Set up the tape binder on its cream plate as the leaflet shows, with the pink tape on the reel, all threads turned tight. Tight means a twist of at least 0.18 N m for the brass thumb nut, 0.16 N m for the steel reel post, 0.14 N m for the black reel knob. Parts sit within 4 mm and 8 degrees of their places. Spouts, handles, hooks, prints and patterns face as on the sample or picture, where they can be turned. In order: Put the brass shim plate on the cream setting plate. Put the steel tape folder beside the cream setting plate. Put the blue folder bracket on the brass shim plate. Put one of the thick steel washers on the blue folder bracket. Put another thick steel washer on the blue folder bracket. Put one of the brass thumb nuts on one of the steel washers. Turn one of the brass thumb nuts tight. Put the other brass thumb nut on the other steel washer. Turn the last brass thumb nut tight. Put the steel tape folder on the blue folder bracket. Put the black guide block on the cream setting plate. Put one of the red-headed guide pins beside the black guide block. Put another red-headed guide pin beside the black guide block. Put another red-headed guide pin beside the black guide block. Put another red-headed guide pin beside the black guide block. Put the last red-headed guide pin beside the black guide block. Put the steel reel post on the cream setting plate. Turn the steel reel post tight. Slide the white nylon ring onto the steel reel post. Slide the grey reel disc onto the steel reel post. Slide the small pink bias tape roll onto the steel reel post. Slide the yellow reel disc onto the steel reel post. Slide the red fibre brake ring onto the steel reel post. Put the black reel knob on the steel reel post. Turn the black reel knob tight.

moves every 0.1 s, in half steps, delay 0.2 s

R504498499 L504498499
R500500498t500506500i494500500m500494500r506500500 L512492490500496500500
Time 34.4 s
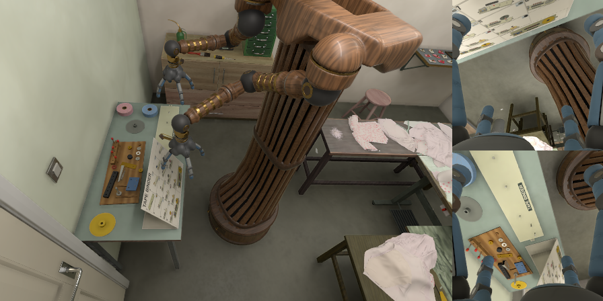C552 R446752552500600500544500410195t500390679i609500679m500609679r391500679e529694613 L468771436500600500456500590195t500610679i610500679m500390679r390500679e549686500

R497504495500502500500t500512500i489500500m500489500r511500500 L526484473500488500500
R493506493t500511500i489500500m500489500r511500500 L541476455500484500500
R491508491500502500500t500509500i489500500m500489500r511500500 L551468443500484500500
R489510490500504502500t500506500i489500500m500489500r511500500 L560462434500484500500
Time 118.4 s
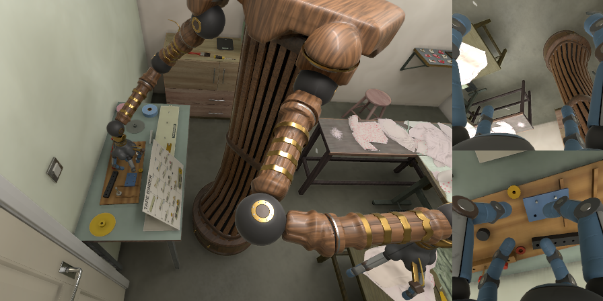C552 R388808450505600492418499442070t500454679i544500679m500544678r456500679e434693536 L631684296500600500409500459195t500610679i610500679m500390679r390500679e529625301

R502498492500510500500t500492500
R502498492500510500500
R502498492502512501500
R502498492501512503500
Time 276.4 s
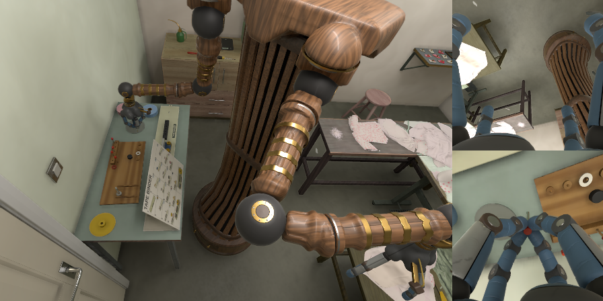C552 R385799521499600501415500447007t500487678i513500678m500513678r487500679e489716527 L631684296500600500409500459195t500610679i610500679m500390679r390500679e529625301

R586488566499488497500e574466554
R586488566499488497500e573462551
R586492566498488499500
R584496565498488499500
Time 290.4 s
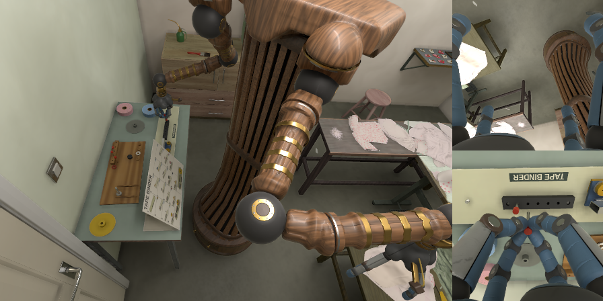C552 R425799545500600500430500428007t500487678i514500678m500514678r487499679e521692560 L631684296500600500409500459195t500610679i610500679m500390679r390500679e528625301

hold
hold
hold
R502504501
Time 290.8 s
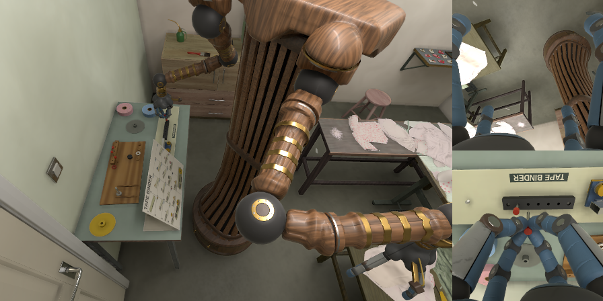C552 R425800545500600500430500428007t500487678i514500678m500514678r487499679e521692560 L631684296500600500409500459195t500610679i610500679m500390679r390500679e528625301

R502508501502500501500
R502510501
R502512501
R501512503
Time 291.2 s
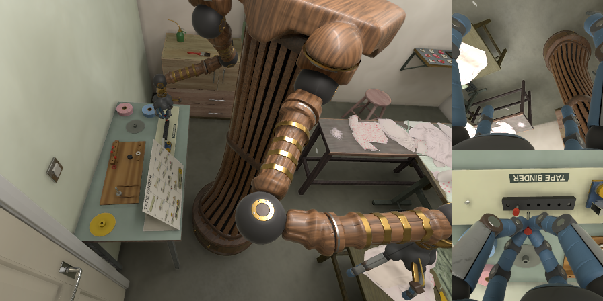C552 R425801545499600501430500428007t500487678i514500678m500514678r487499679e521692560 L631684296500600500409500459195t500610679i610500679m500390679r390500679e528625301

R501510503
R502508501
R500510500
R499510502
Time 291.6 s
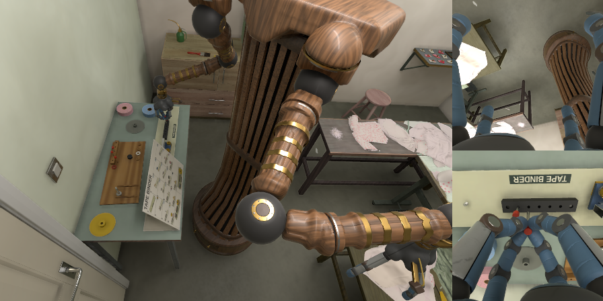C552 R425803545500600501430501428007t500487678i514500678m500514678r487499679e521693559 L631684296500600500409500459195t500610679i610500679m500390679r390500679e528625301

R501510503
R501510503
R502510501
R502510501i483498489
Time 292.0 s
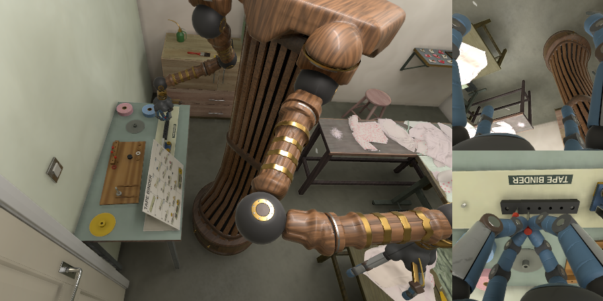C552 R425806545500600501430501428007t500487678i514500678m500514678r487499679e520694558 L631684296500600500409500459195t500610679i610500679m500390679r390500679e528625301

R501510503
R501510503
R501510503
R502510501
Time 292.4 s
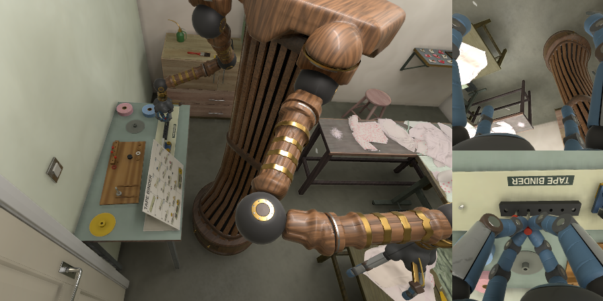C552 R425808545500600501430500428007t500487678i514500678m500514678r487499679e520694558 L631684296500600500409500459195t500610679i610500679m500390679r390500679e528625301

R502510501
R501510503
R501510503
R499510502
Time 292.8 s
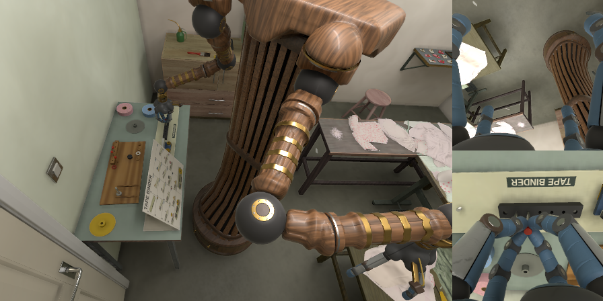C552 R425810545500600501430500428007t500487678i514500678m500514678r487499679e519695557 L631684296500600500409500459195t500610679i610500679m500390679r390500679e528625301

R500510500
R502510501
R501510503
R501510503
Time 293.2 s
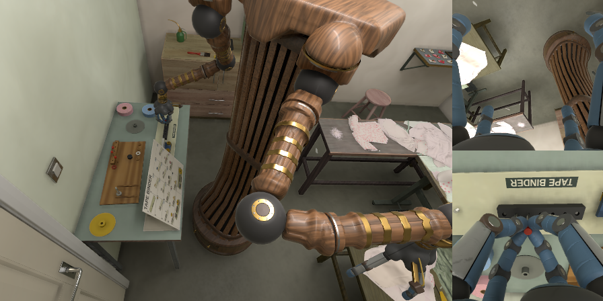C552 R425813545499600501430500428007t500487678i514500678m500514678r487499679e518696556 L631684296500600500409500459195t500610679i610500679m500390679r390500679e528625301

R501508503
hold
hold
R502500501
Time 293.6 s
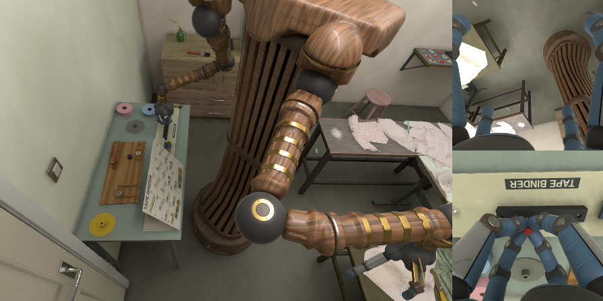C552 R425815545500600501430500428007t500487678i514500678m500514678r487499679e517697556 L631684296500600500409500459195t500610679i610500679m500390679r390500679e528625301

hold
Rt500507496i490499494m500491495r511500494
R501498503t500501499i498500499m500498499r502500499
Rt500499500i501500500m500501500r499500500
R501496503t500499500i501500500m500501500r498500500
Rt500498500i502500500m500502500
R502496501t500498499i502500499m500502499r498500499
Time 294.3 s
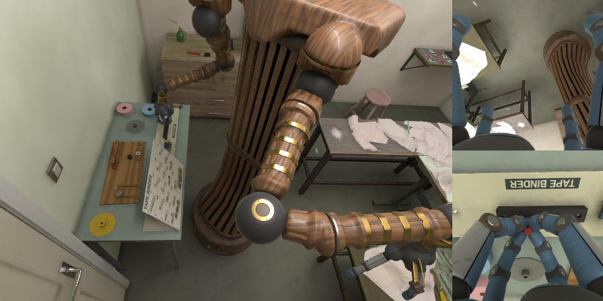C552 R425814545499600501430500428010t500486679i515500679m500515678r486499679e517697556 L631684296500600500409500459195t500610679i610500679m500390679r390500679e528625301

R502488501t500497499i503500499m500503499r497500499
R502470501500498500500i502500500m500502500r496500500
R493452492500496500500t500497501i502500501m500502501r496500501
R475442470498492499500i502500501m500502501
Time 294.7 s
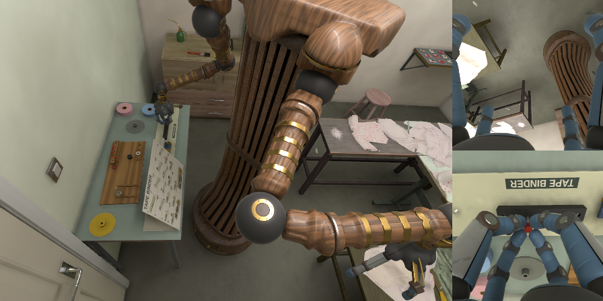C552 R425813545499600501430500428014t500483678i517500678m500517678r484499678e518696556 L631684296500600500409500459195t500610679i610500679m500390679r390500679e528625301

R456446448498490499500
R444462433500488500500t500499500
R436476422500486500500
R432484420500488500500e426528482
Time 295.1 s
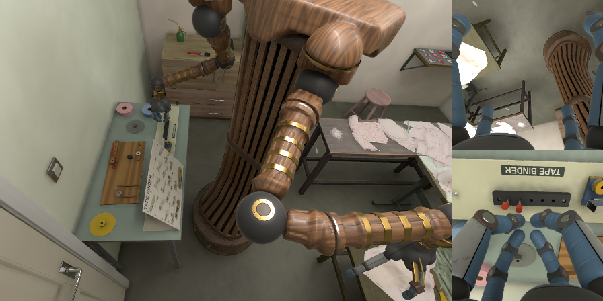C552 R420801539499600501434500425019t500481679i520500679m500519679r481499679e516695558 L631684296500600500409500459195t500610679i610500679m500390679r390500679e528625301

R435490419500488500500r499501500
R436492422500488500500
R436492422500488500500
R435490419499488502500
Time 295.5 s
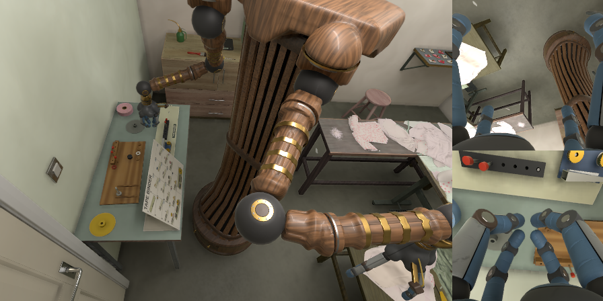C552 R407797524500600501441501419020t500480679i520500679m500520679r480499679e501701554 L631684296500600500409500459195t500610679i610500679m500390679r390500679e528625301

R435490419499486502500
R435492419499486502500
R436492422499488502500
R442492427499490502500e433516445
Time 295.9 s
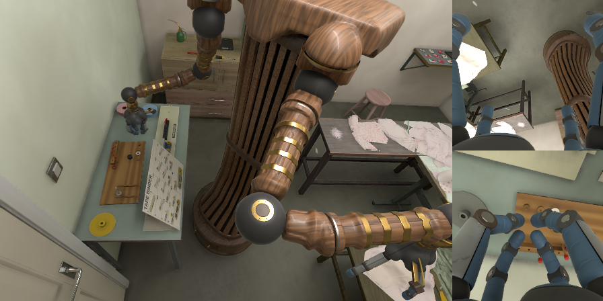C552 R392796505500600501449501414020t500480679i520500679m500520679r480500679e484707545 L631684296500600500409500459195t500610679i610500679m500390679r390500679e528625301

R444492433499490502500e438510450
R448494437499490502500
R449496440501490503500
R449498440500490504500
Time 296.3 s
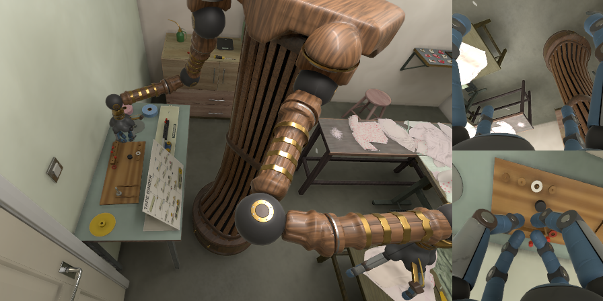C552 R377794486501600500458500409020t500480679i520500679m500520679r480500679e468710533 L631684296500600500409500459195t500610679i610500679m500390679r390500679e529625301

R450502442498490504500
R457510450499488502500
R469518467499488502500
R484518483499490502500
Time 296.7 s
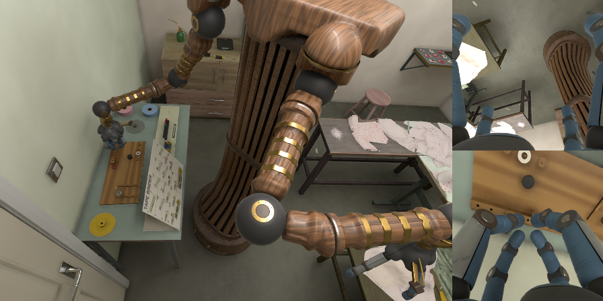C552 R365794472501600500465501406020t500480679i520500679m500520679r480500679e453708526 L631684296500600500409500459195t500610679i610500679m500390679r390500679e529625301

R493508497498494504500
hold
hold
hold
